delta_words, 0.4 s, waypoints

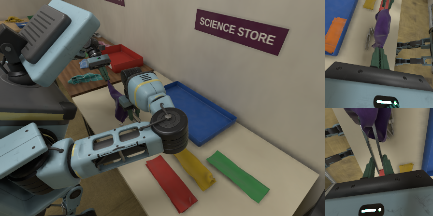R -116 546 633, -4 100 6, 80 -1 61, 22. L -282 476 854, 45 70 -56, -78 1 -63, 2. Base. Camera 714, 1 62 79, 100 -2 0

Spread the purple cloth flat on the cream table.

R right 2 up 1 away 4 tipaway 1 cw 9 close 9 L right 6 down 1 near 1 close 2 B500500500
